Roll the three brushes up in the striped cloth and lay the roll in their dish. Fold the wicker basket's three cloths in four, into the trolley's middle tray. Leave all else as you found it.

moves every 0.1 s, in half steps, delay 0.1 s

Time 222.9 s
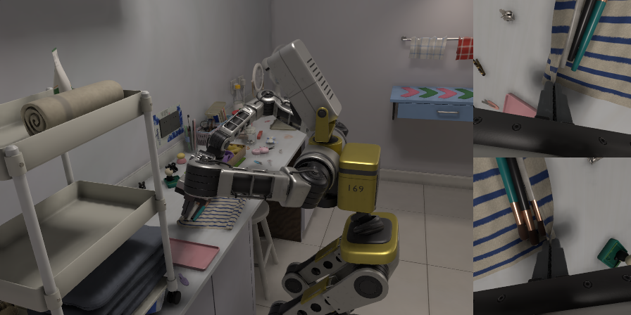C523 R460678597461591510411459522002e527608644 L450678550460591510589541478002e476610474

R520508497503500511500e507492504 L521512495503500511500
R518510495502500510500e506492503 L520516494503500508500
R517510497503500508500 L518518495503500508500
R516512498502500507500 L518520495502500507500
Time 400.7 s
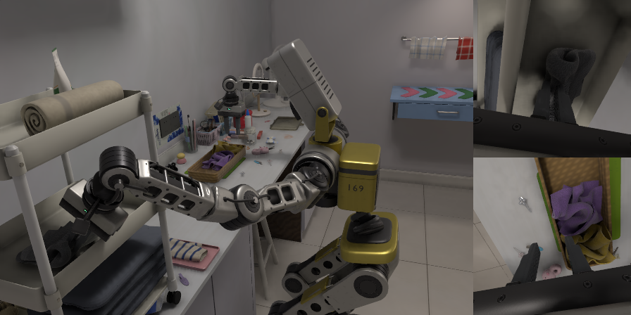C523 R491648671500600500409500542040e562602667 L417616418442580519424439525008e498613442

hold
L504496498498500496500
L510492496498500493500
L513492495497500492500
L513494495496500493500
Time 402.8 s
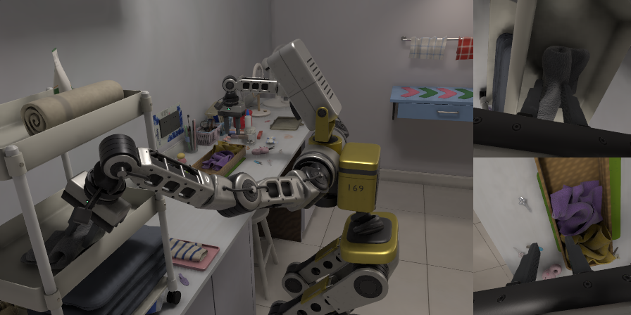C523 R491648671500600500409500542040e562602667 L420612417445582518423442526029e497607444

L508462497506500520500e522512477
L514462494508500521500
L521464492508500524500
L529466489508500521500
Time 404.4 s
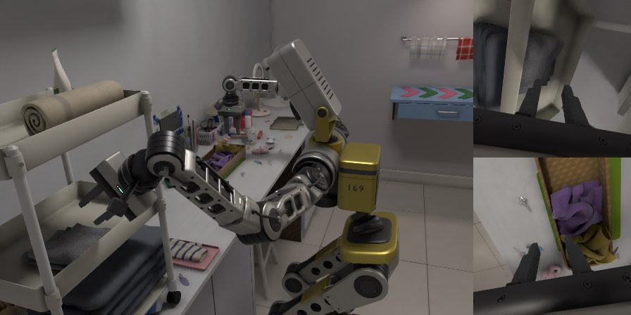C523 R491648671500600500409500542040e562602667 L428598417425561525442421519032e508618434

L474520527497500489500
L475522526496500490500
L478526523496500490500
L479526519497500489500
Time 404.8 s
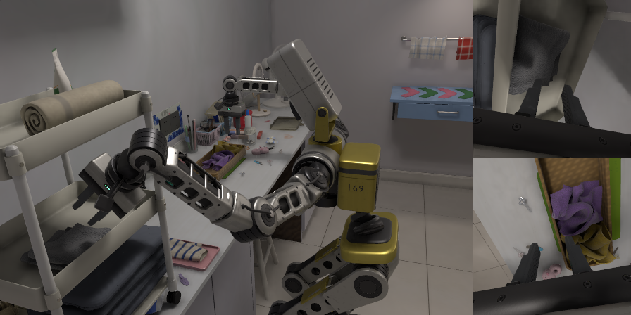C523 R491648671500600500409500542040e562602667 L422603423430567523436426521032e505617436

L479526519497500489500
L485524516496500490500
L489520509497500492500
hold
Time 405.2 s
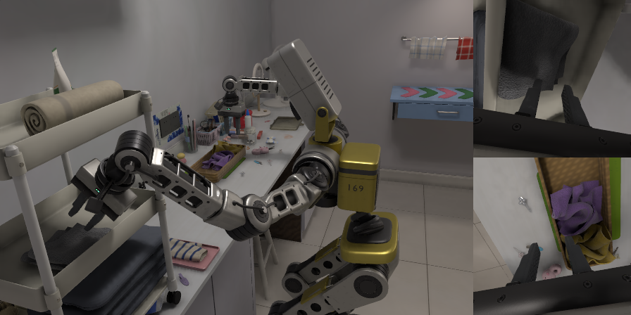C523 R491648671500600500409500542040e562602667 L418609427436574521430432523032e502617437

L499502501
hold
hold
L500502500
L500506500
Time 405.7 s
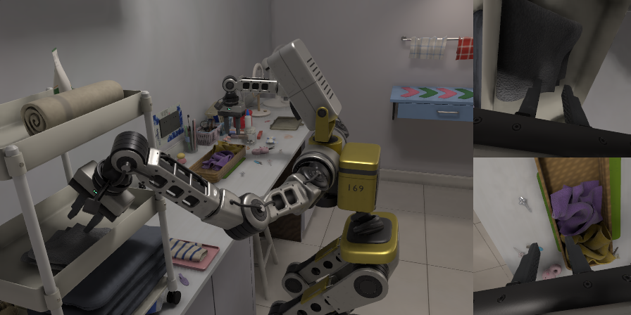C523 R491648671500600500409500542040e562602667 L417610428437575521429434523032e501617438

L500508500
L499510501
L499510501
L500510500
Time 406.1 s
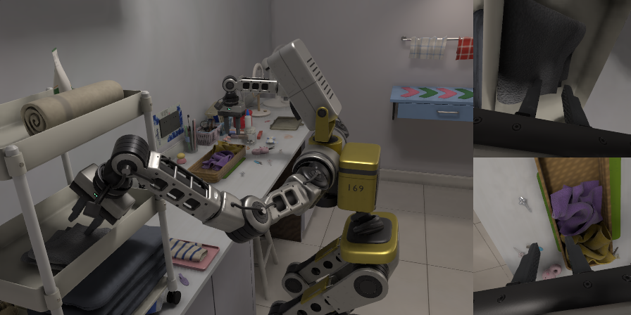C523 R491648671500600500409500542040e562602667 L417612428437575521429434523032e502618437

L500510500
L499510499
L497510500499502499500
L499508501
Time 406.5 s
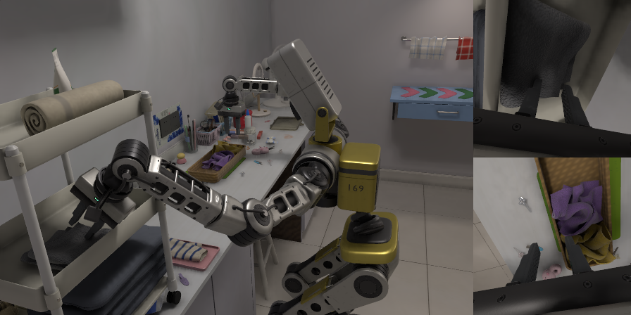C523 R491648671500600500409500542040e562602667 L417614428437575521429434523032e503619436

L500504500500500500500
hold
L500500500
hold
hold
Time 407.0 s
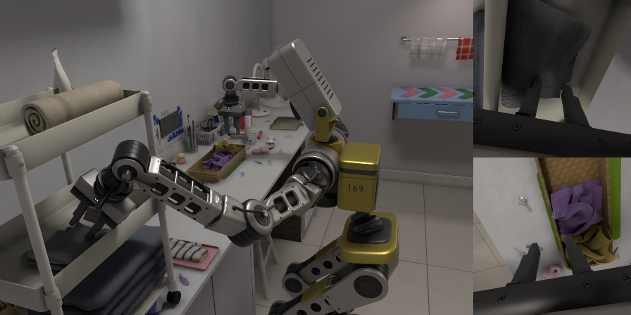C523 R491648671500600500409500542040e562602667 L417614428437575521429434524032e503620436

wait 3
L497500500
hold
L494498500
L492498500
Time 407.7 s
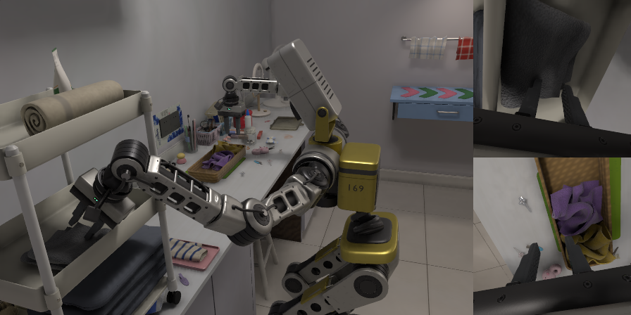C523 R491648671500600500409500542040e562602667 L417614428437575521429434524032e502619437

L489498503
L487500502501498501500
L484500502
L484500502500500503500
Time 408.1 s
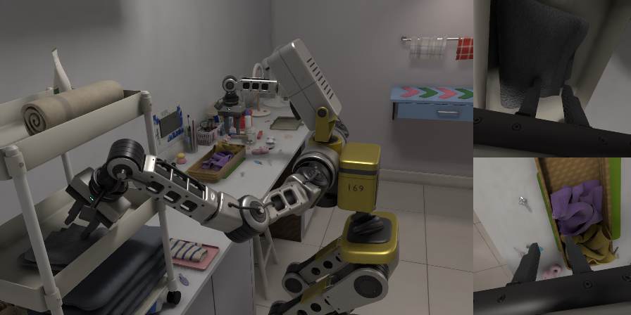C523 R491648671500600500409500542040e562602667 L414614428437575521429434523032e501618438

L487500502
L492500500
L494500500
hold
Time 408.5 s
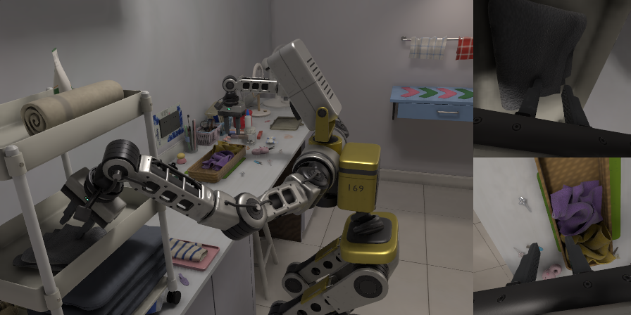C523 R491648671500600500409500542040e562602667 L412613429436574521430433523032e499617439

hold
L500496500500500503500
L501490499502500507500
L507482496503500508500
L515476493504500510500
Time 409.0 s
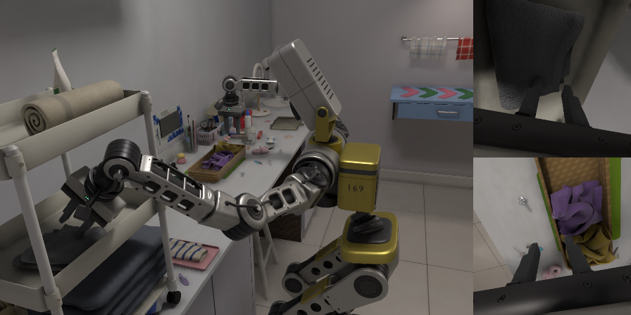C523 R491648671500600500409500542040e562602667 L412612429434572521431431523032e500617439

L525470491505500513500
L534468485505500515503
L545466479506500517500
L556468476506502517500
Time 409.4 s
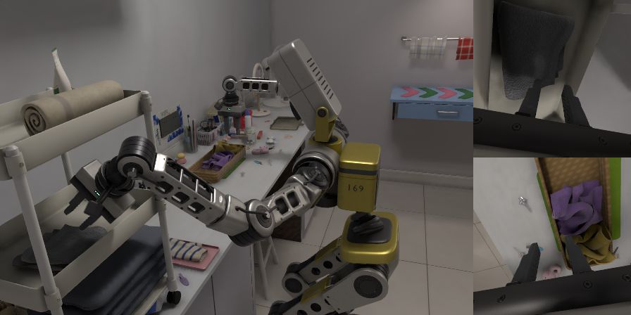C523 R491648671500600500409500542040e562602667 L417606426428565523438424521035e504620435

L567472473506502517500
L573478473506502514500
L566484477504502510500
L552488483502502507500
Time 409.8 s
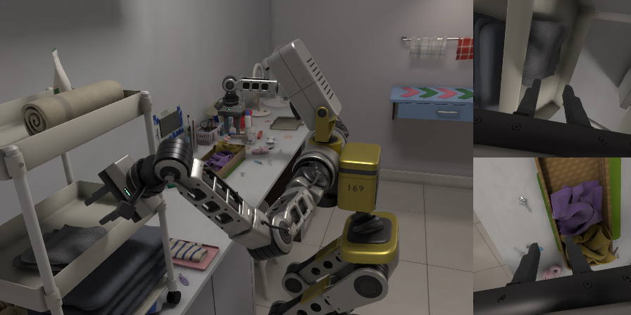C523 R491648671500600500409500542040e562602667 L431600421421555527448416517035e514626429

L530494492
hold
hold
hold
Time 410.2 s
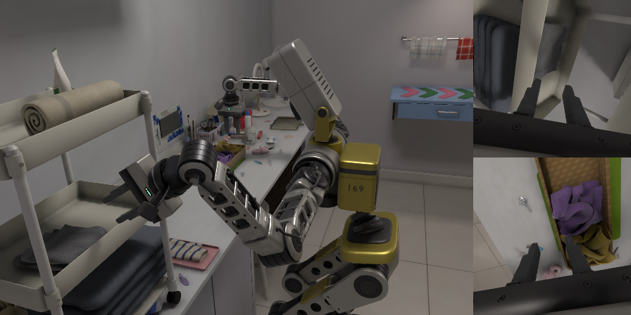C523 R491648671500600500409500542040e562602667 L439598418419552528451414517035e518628428

R499502499500494500500 L538504509501500501503
R497504497500486500500 L577508521501502501505
R496506496500476500500 L590510530501504501500e551544488
R493510496500470500500 L583514543500508500500
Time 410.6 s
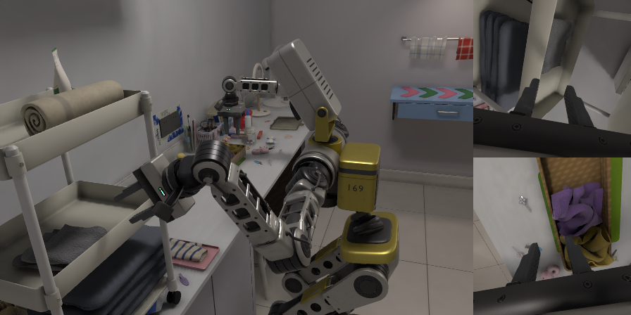C523 R490648670500600500407500537040e562603667 L447599421419551528452414517040e524632426

R493512496500468500500 L571520559501510499500
R494510494500468500500 L561524572500510497500
R494510494500468500500 L550528581498510496500
R493512496500468500500 L543528585498512496503e520528502
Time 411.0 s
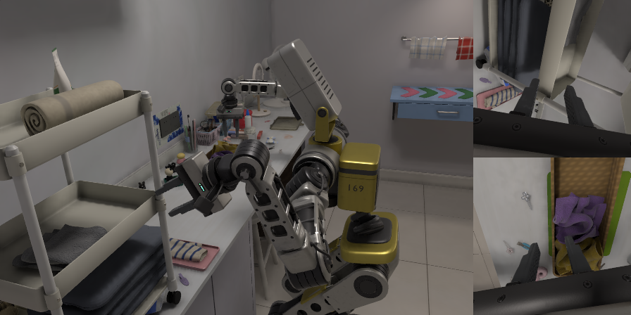C523 R489651669500600500401500514040e561604667 L463603433421551533453414520040e534641424

R493512496500468500500 L539528587498514496500
R493510493500468500500 L536528590497516494500
R494508494500468500500e496500499 L532528591496520496500
R493510496500468500500e497498497 L528528593493526499500
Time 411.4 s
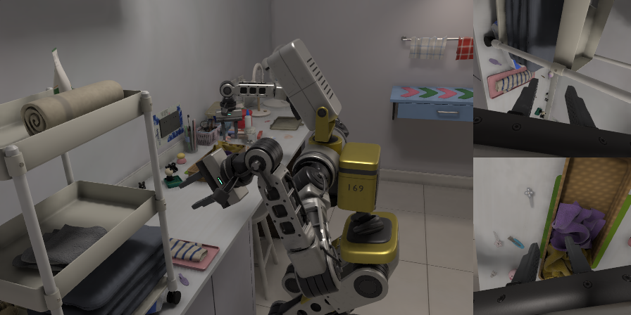C523 R487653668500600500401500489040e559606667 L471609452425554539452416526043e538646425

R493510496500468500500 L520526589492530500500
R494510494500468500500 L513524582489534500503
R494510494500468500500 L507520573489534503500
R493510496500468500497 L504518565487534505500e484498499
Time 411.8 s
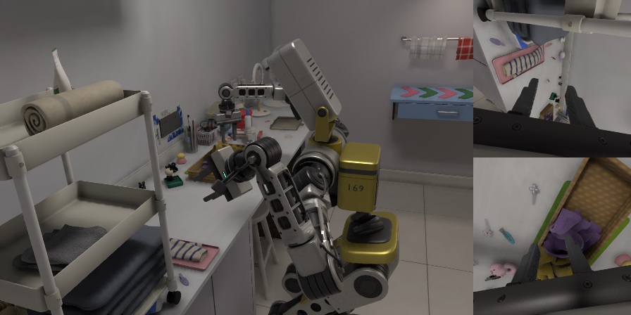C523 R486655667500600500406500465040e558606667 L476615471435558550459419542046e539647425

R493512496500468500500 L501518559487534505500e477494501
R494512494500468500500 L500516558489532503500
R493510493500468500500 L501516554490532504500
R493510493500468500500 L501516554489534506503
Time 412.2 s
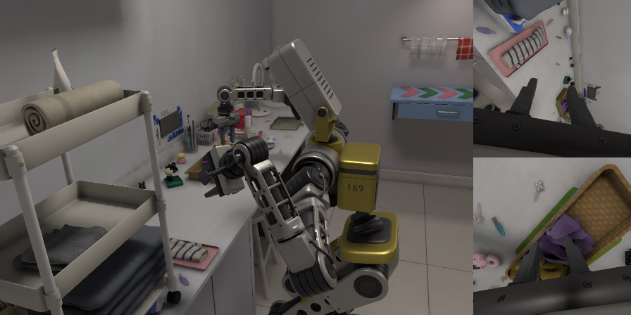C523 R485658666500600500418500443037e557608667 L476619485447561559474422557046e535645425

R493510496500468500500 L498516554487532505500
R493510496500468500500 L500516555487532505500
R493510496500468500500e497500497 L500516552489532506500
R494510494500468500500 L501514551489532506500
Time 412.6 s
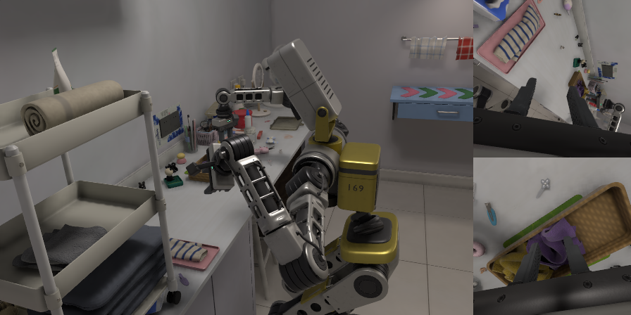C523 R483660665500600500435500424037e555609667 L476622497461565565493428569049e530640425

R494510494500470500500 L500514550490532507500
R493510496500470500500 L497514550492532509500
R494508497499474501500 L495512545493532510500
R497506497499482501500 L495510543493532510500
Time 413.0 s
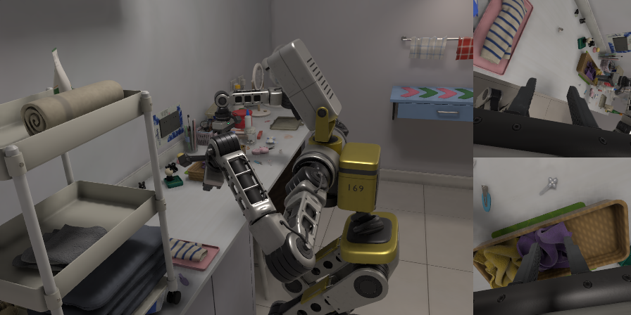C523 R482662664500600500455500411037e553610666 L476626508473569568515433573049e523635426

R499504499500492500500 L495510543495532511500
L494510541496532513500
L494510538496532513500
L494510536496530513500
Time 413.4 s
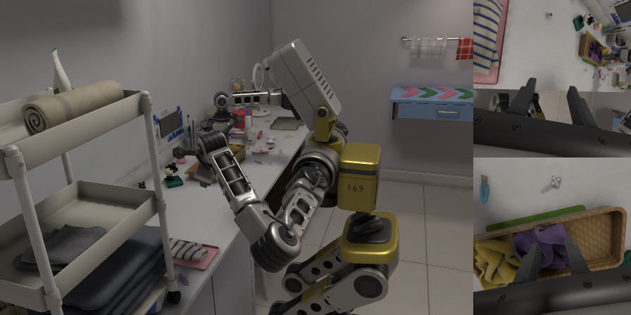C523 R481663663500600500463500407037e553611666 L475628518485570570539439569049e516629429

L494508536497530514500
L492508534499530516500
L491508533499530516500
L492508534499532516500
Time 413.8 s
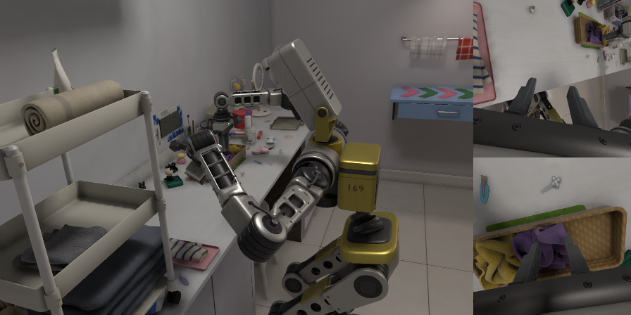C523 R481663663500600500462500407037e553611666 L473630526494570571560446559049e509625432

L491506533500532517500
L491506530500530517500e476478519
L491506530502530516500e476480519
L491506530502530516500
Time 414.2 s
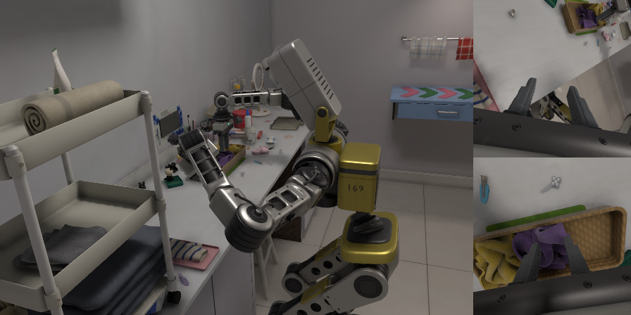C523 R481663663500600500462500407037e553611666 L471632533503571571579455542049e502621436

L491508530500530517500
L491506530500530517500
L492506528500530517500
L492508528500530517500
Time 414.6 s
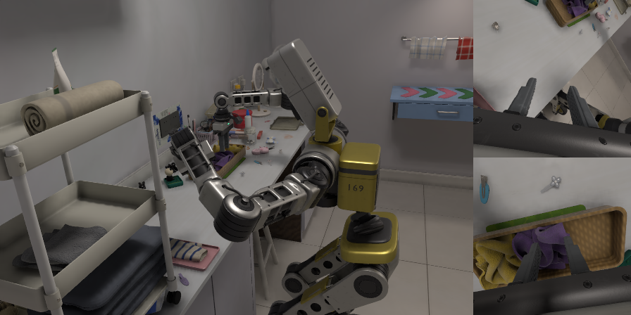C523 R481663663500600500462500407037e553610666 L469633540511571570591465521049e496618442

L491506530502530516500
L489506529502530516500
L489508529500530517500
L491508530500530517500
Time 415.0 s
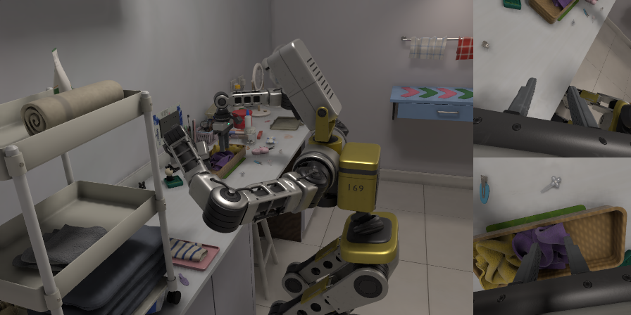C523 R481663663500600500462500407037e553610666 L467635546518572567597477498049e489617449

L492508528500530517500
L491506527500530517500e477490536
L489506529502530516500e478490537
L491508527500528514500e480494536
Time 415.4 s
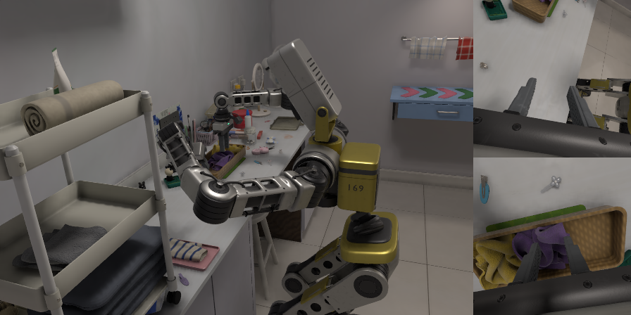C523 R481663663500600500462500407037e553610666 L465636552524575562596490475049e483615457

L493506516500518508500
hold
hold
hold
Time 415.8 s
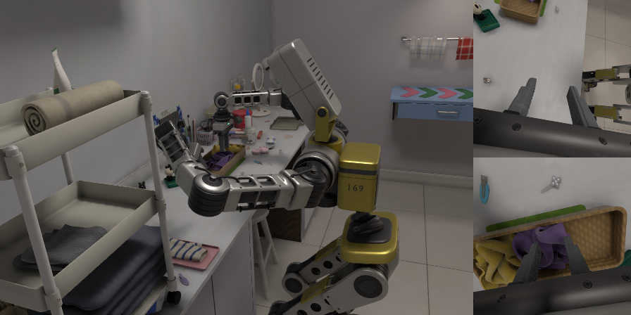C523 R481663663500600500462500407037e553610666 L463637556528576559592496462049e480615462

R498504496501500499500
R497508492504500498503
R495514487504498498500
R493518485504498498500
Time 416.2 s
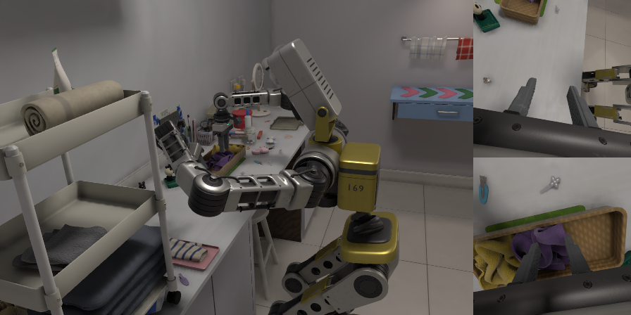C523 R481664662501600501462501407040e552610666 L463637556527576559592496462049e480615462

R491518483507500498500
R491518483507500498500
R494520483506500497500
R494522486506500497503e486500492
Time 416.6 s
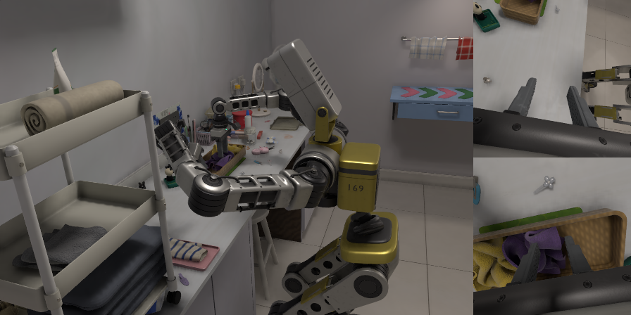C523 R479668659502600506463506407040e550611665 L463637556527576559592496462049e480615462

R496524490e489502495
R497526494e496504499
R499528499 L501500501
R500528500
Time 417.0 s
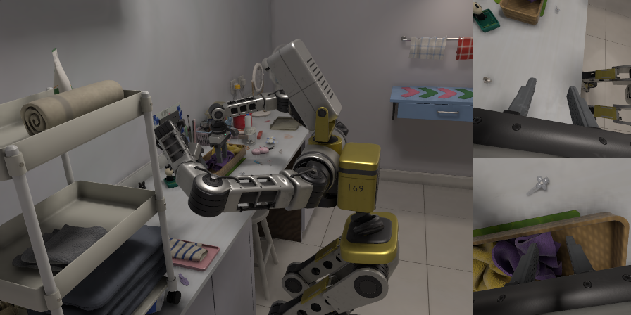C523 R478673657503600508463509408043e547612664 L463637556527576559592496462049e480615462

R500528500
R500528500
R500522500
R501516501
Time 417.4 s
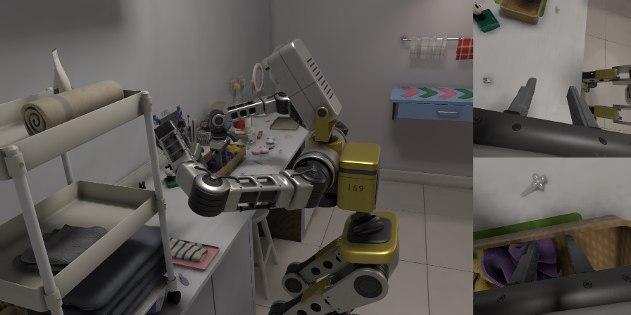C523 R478679656503600508463509407043e547614664 L463637556527576559592496462049e480615462

R500508500
hold
hold
hold
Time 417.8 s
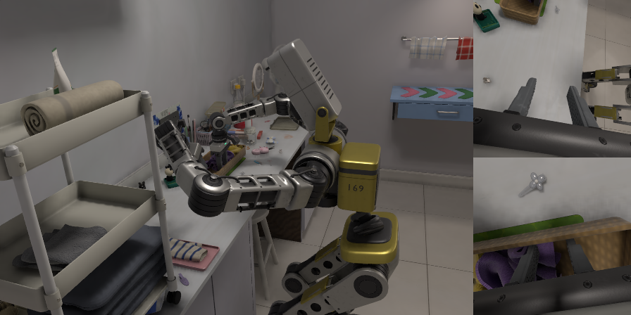C523 R478682656503600508463509408043e547615664 L463637556527576559592496462049e480615462

R500502500
R500506500
R500510500
R499510501
R499510501
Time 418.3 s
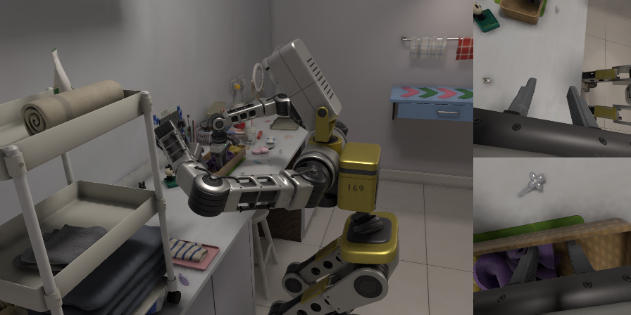C523 R478683656503600508463509407043e546616664 L463637556527576559592496462049e480615462

R500512500
R501512501
R501514501
R500500500
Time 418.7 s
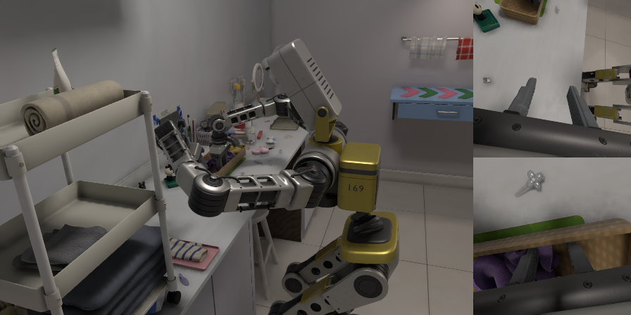C523 R478684656503600509463509408043e546617664 L464637556527576559592496462049e480615462

hold
hold
R501504501
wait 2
R503502506500500497491
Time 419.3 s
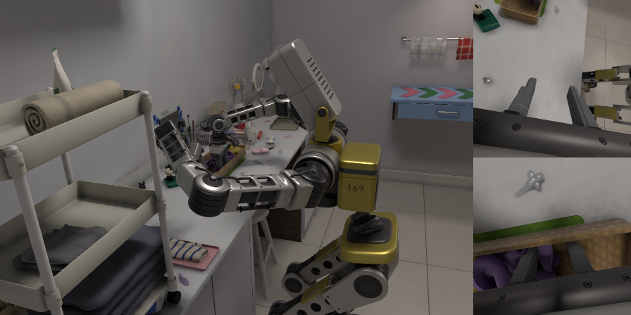C523 R478684656503600508463509407043e546617664 L463637556527576559592496462049e480615462

R504502510500500497483
R504502510
R504500510499502501493
R504500510
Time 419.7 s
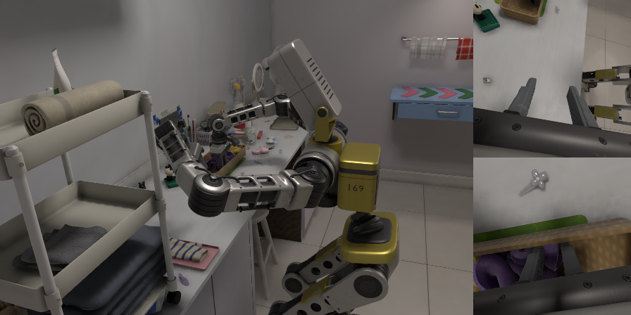C523 R478684658504600508463509407025e546617664 L463637556527576559592496462049e480615462

R504500507496500502495
R503500506496500502500
R502500507496500502493
R502500507496500502493
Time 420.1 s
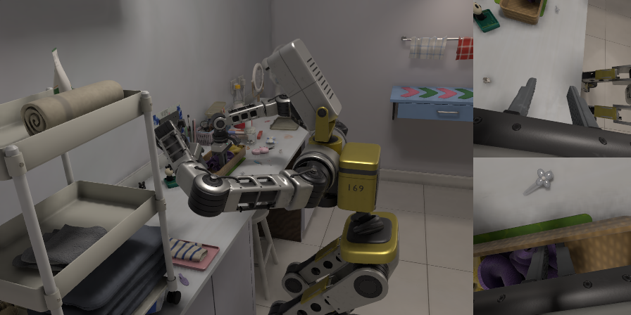C523 R479683659503600506463507408013e548617666 L463637556527576559592496462049e480615462

R503502506
hold
hold
hold
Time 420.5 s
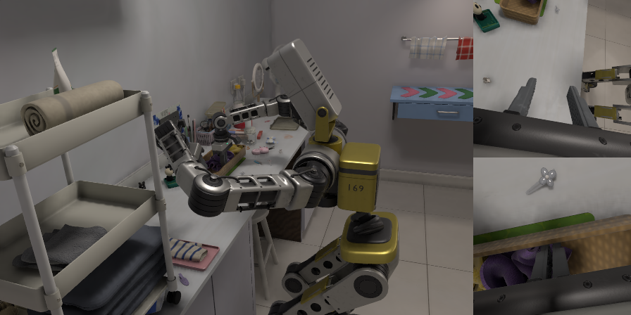C523 R479683660502600504462505407004e549618666 L463637556527576559592496462049e480615462

R500496503
R500492503
R499486501
R497480500
R497478500
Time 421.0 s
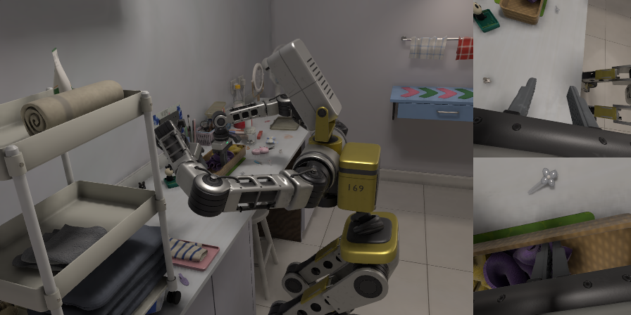C523 R480682661502600504462505407004e549617666 L463637556527576559592496462049e480615462

R497480500
R497480500
R497480500
R497478500
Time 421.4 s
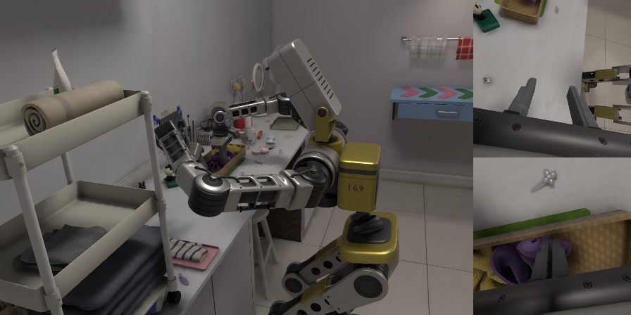C523 R479677661502600504462505407004e549615666 L463637556527576559592496462049e480615462

R497478500
R497480500
R499482501e498486496
R499484501
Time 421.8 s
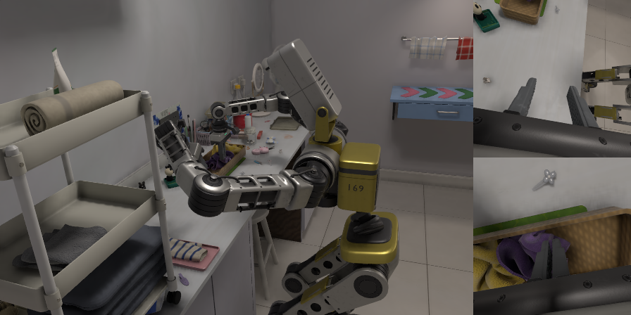C523 R478672661502600504462505407004e549614665 L463637556527576559592496462049e480615462

R499488501
R500494500
R500498500
hold
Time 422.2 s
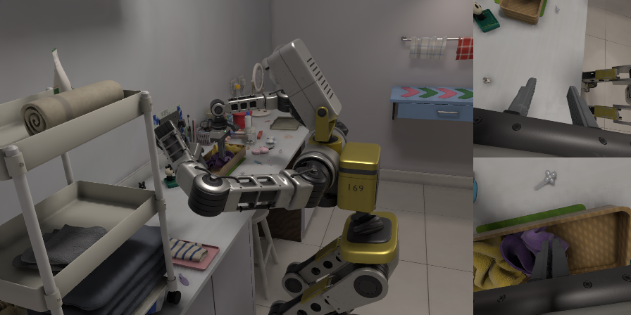C523 R478670661502600504462505407004e549612665 L463637556527576559592496462049e480614462

hold
R499492499501504501500
R497480497500508503500
R494466497499514504500
R494460497500520506500
